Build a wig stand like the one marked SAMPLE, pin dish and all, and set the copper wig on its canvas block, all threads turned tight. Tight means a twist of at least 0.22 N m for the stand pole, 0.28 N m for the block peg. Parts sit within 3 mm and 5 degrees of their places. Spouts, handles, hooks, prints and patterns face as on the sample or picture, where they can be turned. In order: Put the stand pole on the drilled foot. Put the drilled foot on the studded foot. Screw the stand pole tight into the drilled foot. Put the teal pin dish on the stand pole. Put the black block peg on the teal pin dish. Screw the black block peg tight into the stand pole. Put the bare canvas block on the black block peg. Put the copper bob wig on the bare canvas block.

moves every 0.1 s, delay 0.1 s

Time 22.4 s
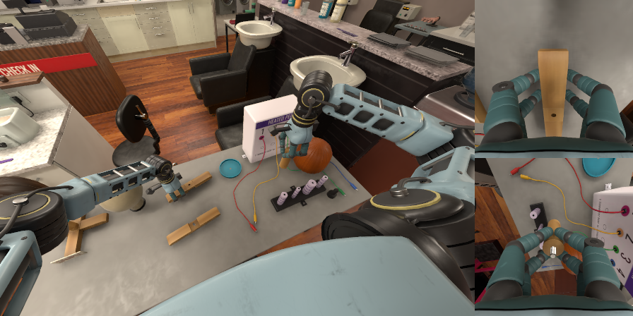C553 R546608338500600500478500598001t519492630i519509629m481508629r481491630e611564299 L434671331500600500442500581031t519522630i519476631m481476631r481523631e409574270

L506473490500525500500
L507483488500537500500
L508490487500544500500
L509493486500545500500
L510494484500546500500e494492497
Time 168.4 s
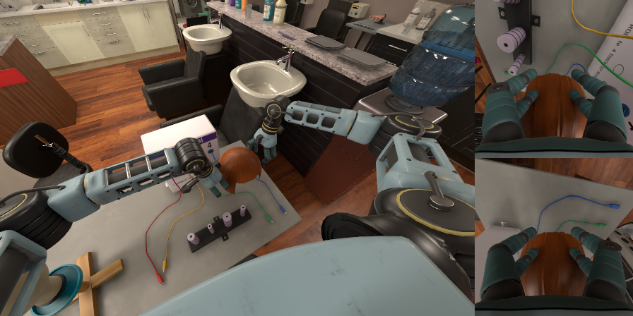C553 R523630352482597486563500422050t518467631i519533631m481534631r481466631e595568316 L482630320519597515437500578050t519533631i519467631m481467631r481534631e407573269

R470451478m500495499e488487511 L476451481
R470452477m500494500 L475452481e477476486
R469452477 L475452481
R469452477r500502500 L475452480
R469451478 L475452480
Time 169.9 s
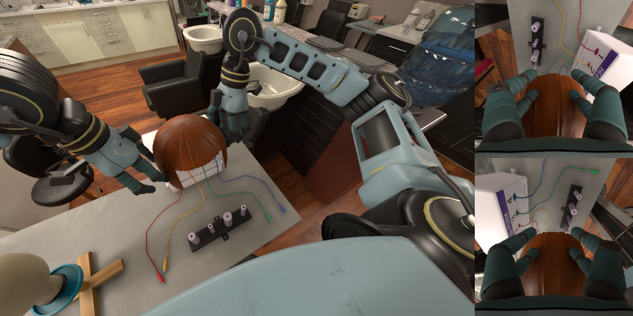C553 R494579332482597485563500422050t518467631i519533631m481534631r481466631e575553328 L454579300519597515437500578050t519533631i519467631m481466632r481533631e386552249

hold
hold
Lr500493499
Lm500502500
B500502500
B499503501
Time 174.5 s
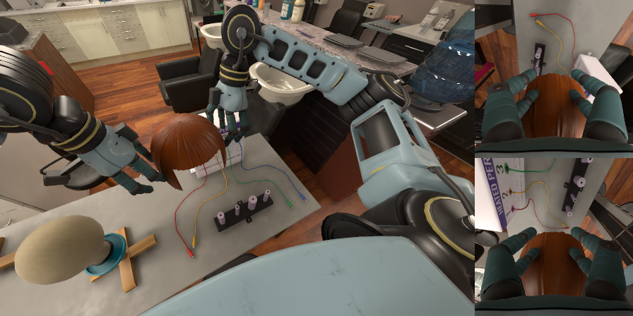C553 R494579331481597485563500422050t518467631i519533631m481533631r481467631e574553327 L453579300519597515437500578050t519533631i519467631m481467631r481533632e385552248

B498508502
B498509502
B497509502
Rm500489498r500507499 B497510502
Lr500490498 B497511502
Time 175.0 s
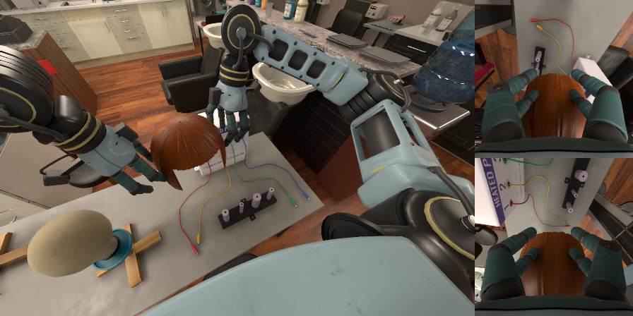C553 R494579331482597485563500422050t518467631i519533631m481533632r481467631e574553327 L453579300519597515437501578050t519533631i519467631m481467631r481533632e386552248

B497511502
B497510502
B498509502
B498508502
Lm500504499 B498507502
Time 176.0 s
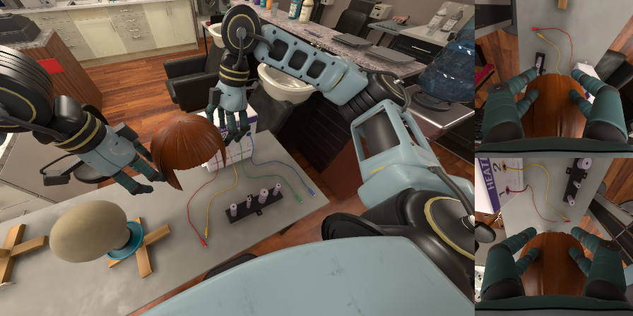C553 R494579332482597485563500422050t518467631i519533631m481533631r481467631e574553328 L453579300519597515437501578050t519533631i519467631m481467631r481533631e386552249

B500502501
B499504501
B498506502
B498507502
Lm500505500 B498508502
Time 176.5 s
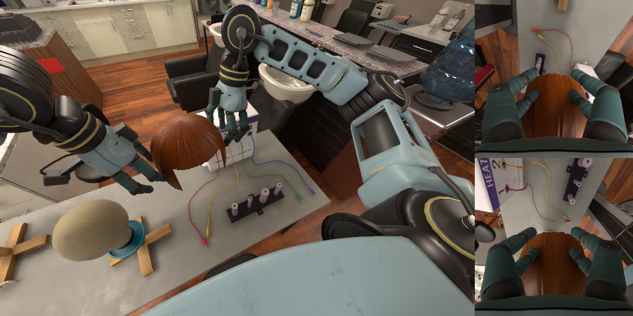C553 R494579331481597485563500422050t518467631i519533631m481533631r481467631e574553327 L453579300519597514437501578050t519533631i519467631m481467631r481533631e386552248

B498509502
Lr500490499 B497510502
Rr500508498 B497510502
B497510502
B497510502
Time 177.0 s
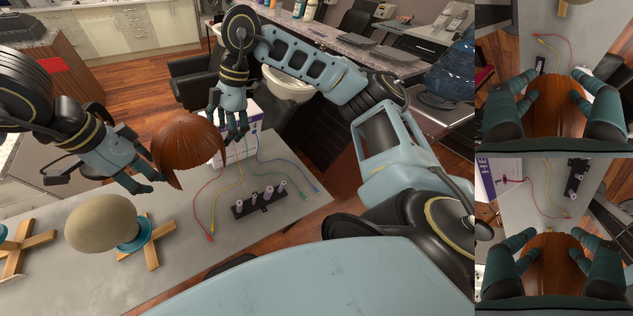C553 R494579331481597485563500422050t518467631i519533631m481533631r481467631e574553328 L453579300519597515437501578050t519533631i519467631m481467631r481533631e386552248

Rr500507499 B497510502
Rm500489498 B497509502
Lm500505500 B498508502
B498507502
B499506501
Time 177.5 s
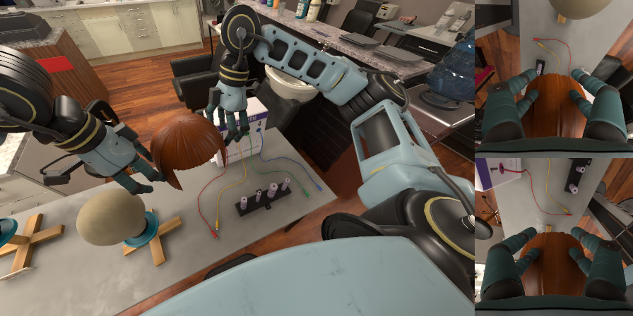C553 R494579332482597485563500422050t518467631i519533631m481533631r481467631e574553328 L453579300519597515437501578050t519533631i519467631m481467631r481533631e386552249

Rr500507500 Lr500490499 B499504501
hold
B500501501
B500502500
B499503500
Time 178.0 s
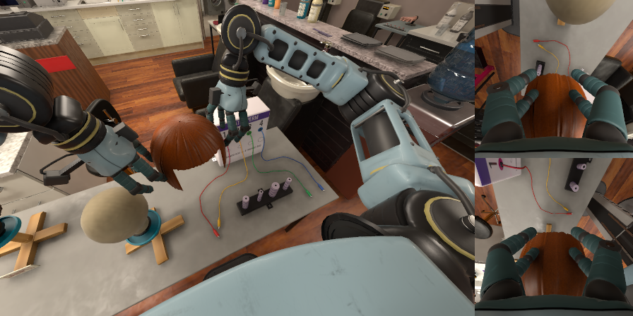C553 R494579332481597485563500422050t518467631i519533631m481533631r481467631e574553328 L453579300519597514437501578050t519533631i519467631m481467631r481533631e386552248

Lr500489499 B498504501
Rr500506499 B498506502
B498507502
B498508502
B498509502
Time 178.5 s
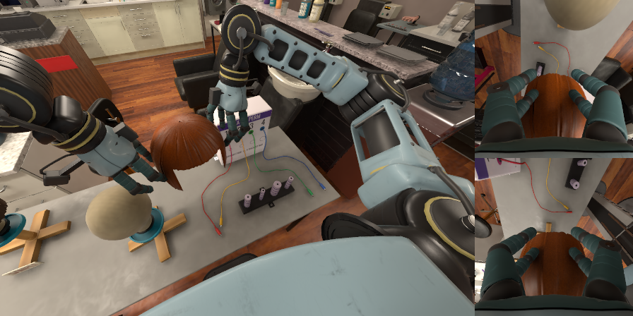C553 R494579332481597485563500422050t518467631i519533631m481533631r481467631e574553328 L453579300519597515437501578050t519533631i519467631m481467631r481533631e386552249

Lr500490498 B497510502
B497511502
B497511502
Rm500490498 B497510502
B497509502
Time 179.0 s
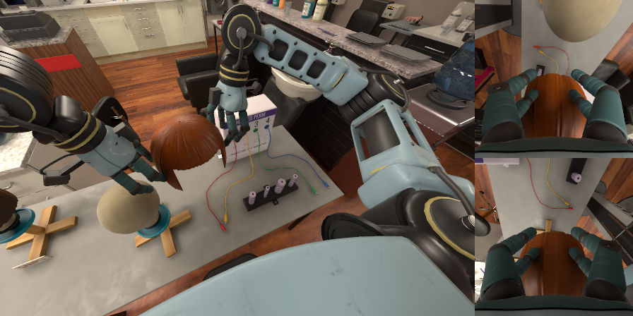C553 R494579332481597485563500422050t518467631i519533631m481533631r481467631e575553328 L453579300519597515437501578050t519533631i519467631m481467631r481533631e386552249

B498509502
Lm500506499 B498508502
B498507502
B498506501
Rm500490499 B499504501
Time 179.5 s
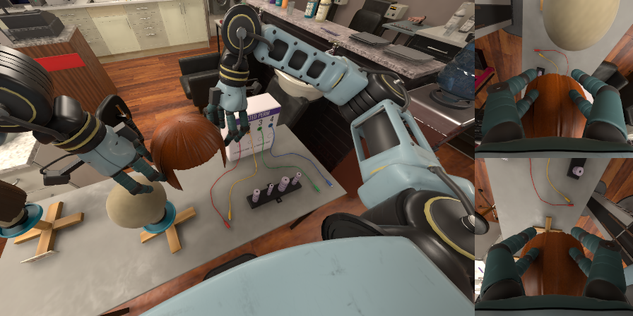C553 R494579332481597485563500422050t518467631i519533631m481533631r481467631e575553328 L453579300519597514437501578050t519533631i519467631m481467631r481533631e386552248

B500502501
hold
Rm500489499 B499502500
B498504500
B498507501
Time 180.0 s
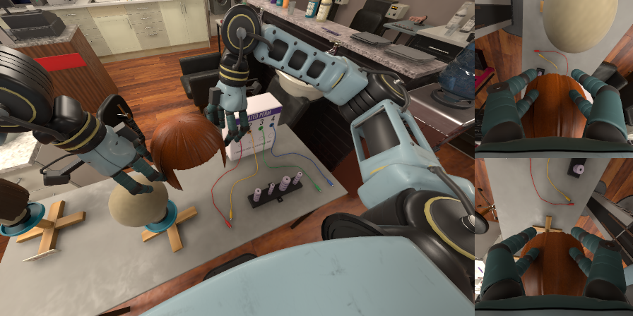C553 R494579331481597485563500422050t518467631i519533631m481533631r481467631e574553327 L453579300519597514437501578050t519533631i519467631m481467631r481533631e385552248

B498509502
B498509503
Rr500505500 B498508502
B498507502
B498505501
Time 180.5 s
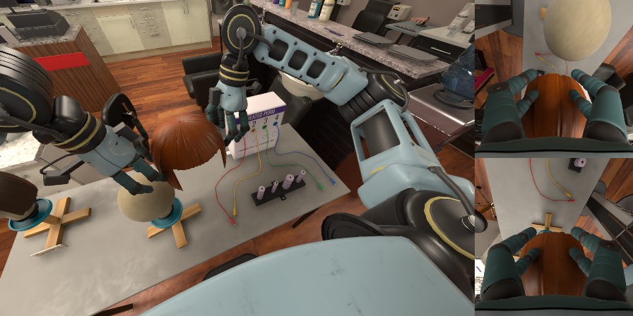C553 R494579332482597485563500422050t518467631i519533631m481533631r481467631e575553328 L453579300519597515437501578050t519533631i519467631m481467631r481533631e386552249

hold
hold
Rr500506499
hold
hold
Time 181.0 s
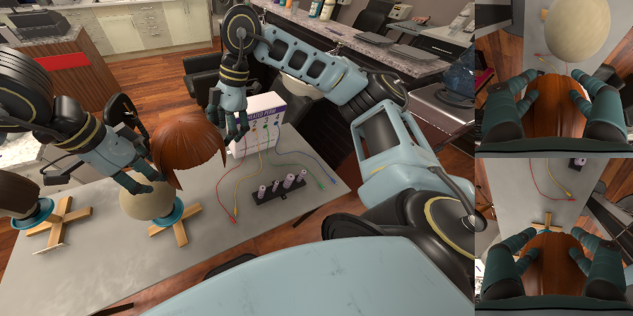C553 R494579332481597485563500422050t518467631i519533631m481533631r481467631e574553327 L453579300519597514437501578050t519533631i519467631m481467631r481533631e386552248

Lr500489498
Rm500490499
hold
hold
R493497495 L498497499
R487494492 L491494496501502500500
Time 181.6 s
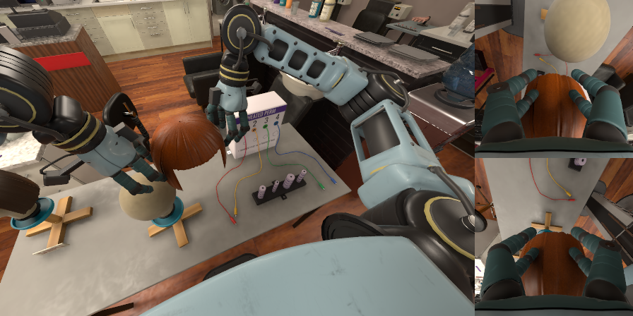C553 R494579332481597485563500422050t518467631i519533631m481533631r481467631e574553328 L453579300519597515437501578050t519533631i519467631m481467631r481533631e386552248

R475489487500502500500 L479490492
R463486482501503500500 L467487488501503500500
R454487478501504501500 L457488485501503500500r500490498
R449490476501504501500 L451492483501504500500
R447497475500504501500 L450498483501504500500
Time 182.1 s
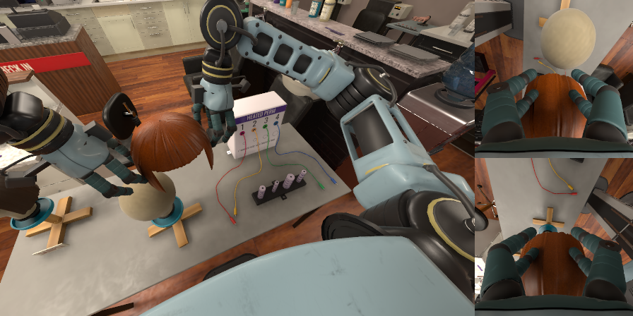C553 R482575327481597486561500421050t518467631i519533631m481533631r481467631e561550330 L441575296519597515439500579050t519533631i519467631m481467631r481533631e381552236

R448503475500504501500 L450504483501504500500
R450510476 L453511485501504501500
R455515478501503502500 L458516486501504501500
R466520483501503502500 L470521489
R477524488m500490498 L482524493m500506500
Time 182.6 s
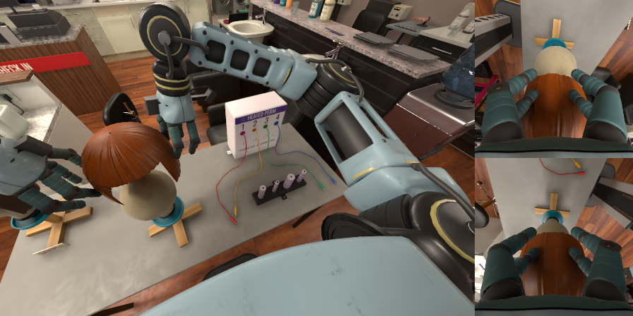C553 R463578318481597487558501418050t518467631i519533631m481533631r481467631e545549329 L420579290520597514443500582050t519533631i519467631m481467631r481533631e378554217

R488523493 L494523497
R495520496 L501520499
R498512497 L504512500
L504506500r500490499
hold
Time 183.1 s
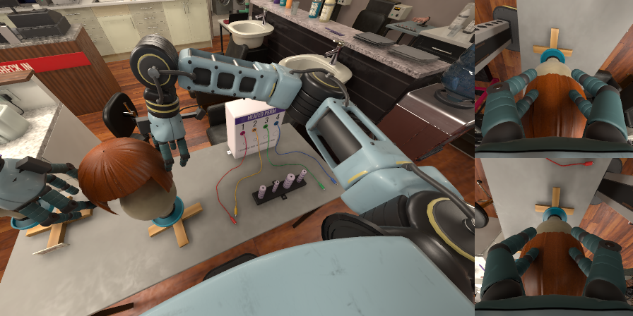C553 R459586317480597488557501418050t518467631i519533631m481533631r481467631e544552329 L416587288519597514443499582050t519533631i519467631m481467631r481533631e378555212

hold
R498499497
Lm500506499
hold
R499501498499500501500m500491499 L506501500501500500500
R499505498499499501500 L507504498501499500500m500506499
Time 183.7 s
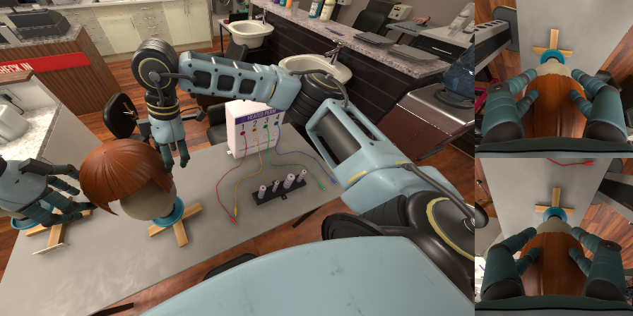C553 R459587317480597488557502418050t518467631i519533631m481533631r481467631e544553329 L416587288519597514443499582050t519533631i519467631m481467631r481533631e378555212

R498513498499498502500 L508512498500498501500
R498523498 L507522499
R498532498 L506531500
R498537498 L505537500
R498539497 L505539500
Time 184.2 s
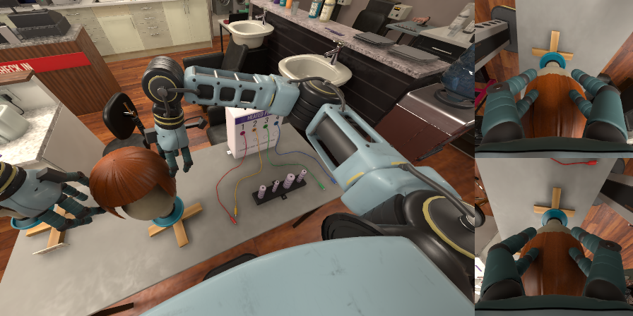C553 R459597317480597487559501419050t518467631i519533631m481533631r481467631e545558330 L417597288518597514441499581050t519533631i519467631m481467631r481533631e378557210

R498539496 L505539500
R498536496 L506535500
R499530496 L506530500
R498523497 L506524501
R498518497m500491499 L506519501
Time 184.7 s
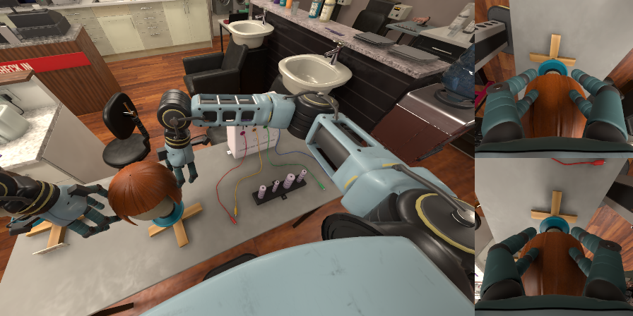C553 R459611317480597487559501419050t518467631i519533631m481533631r481467631e546564329 L417611288518597514441499581050t519533631i519467631m481467631r481533631e379559209

R498514497 L505515501
R498512497 L505512501
R498509497 L506509501m500507500
R498505497r500506499
hold
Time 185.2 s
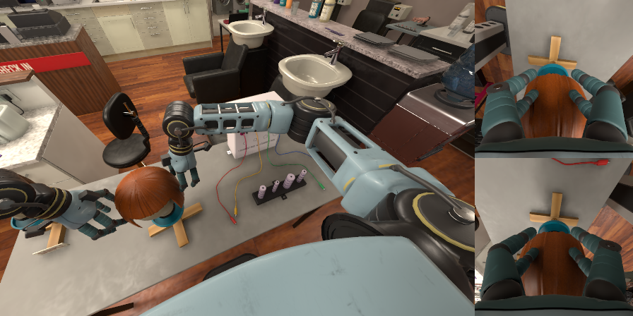C553 R459616317479597487559501419050t518467631i519533631m481533631r481467631e547566329 L417616288518597514441499581050t519533631i519467631m481467631r481533631e379560209

hold
L505500501
hold
R498500498 L504500501
R500500499 L502500499
R503500501 L500500498
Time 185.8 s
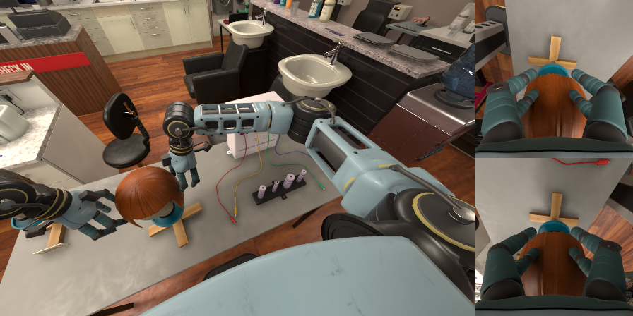C553 R459616317479597487559502419050t518467631i519533631m481533631r481467631e547566329 L416616288518597515441499581050t519533631i519467631m481467631r481533631e379560208

R506500503 L497500496
R511497507m500493499 L492497493
R518491511r500503500 L485491488m500504499r500495499
R528485516502500497500m500503500r500499500 L475486482499500502500m500499500r500503501
R539481520505500493500m500506501r500496501 L464482478496500506500m500495500r500508501
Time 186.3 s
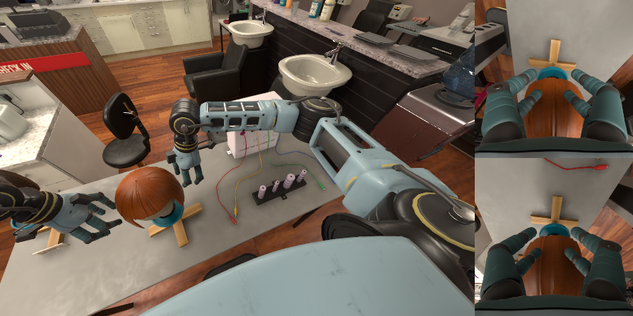C553 R464614320479597487558502419050t518467631i519533631m481526630r481472630e552565329 L412614284518597515442499581050t519533631i519467631m481473631r481524630e380558203

R546483521507500488500m500507501r500495501 L458484477492500510500r500508501
R547489520509500485500 L455489479490500513500m500496500
R541495517509500486500 L461495483490500512500r500503500
R530498512507500488500 L471498488492500510500
R519500507504500492500m500501500 L483499492494500507500m500499500
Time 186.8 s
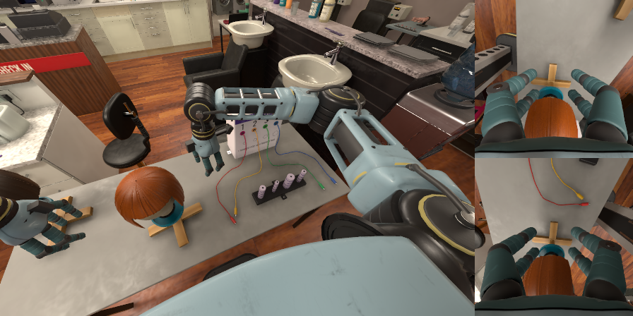C553 R481610329496600498559501419050t518467631i519533631m481532631r481467631e560560330 L394610276504600503442500581050t519533631i519467631m481468631r481532631e380555199

R511499503
R505500501501500498500
hold
hold
hold
